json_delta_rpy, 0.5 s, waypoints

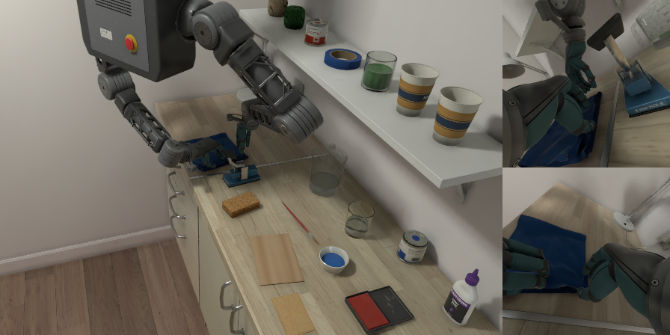R 298 -156 51, -13 -3 -99, 71 69 -11, 29, tips 15 25 124, 21 69 125, 4 69 125, -13 69 122. L 199 -125 27, 53 -7 -84, -84 9 -54, 28, tips 15 -25 124, 21 -68 125, 4 -69 125, -13 -69 122. Base. Camera -846 -1006 958, 67 47 -57, 60 -80 6

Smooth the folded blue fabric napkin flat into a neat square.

{"right": {"position": {"x": -9.4, "y": -4.7, "z": -26.5}, "rotation": {"roll": 0.0, "pitch": -1.1, "yaw": -0.5}, "thumb": {"thumb_x": 0.4, "thumb_y": 0.0, "thumb_z": 0.5}, "index": {"index_x": 0.0, "index_y": -0.7, "index_z": 0.6}, "middle": {"middle_x": 0.0, "middle_y": 0.1, "middle_z": 0.0}, "ring": {"ring_x": 0.0, "ring_y": 0.1, "ring_z": 0.0}}, "left": {"position": {"x": 0.0, "y": 0.3, "z": -0.8}, "rotation": {"roll": 0.0, "pitch": -0.1, "yaw": 0.0}, "grip": 0.32, "thumb": {"thumb_x": -0.2, "thumb_y": 2.4, "thumb_z": 0.3}, "index": {"index_x": 0.0, "index_y": -0.4, "index_z": 0.0}, "middle": {"middle_x": 0.0, "middle_y": -0.5, "middle_z": 0.0}, "ring": {"ring_x": 0.0, "ring_y": -0.7, "ring_z": 0.0}}}
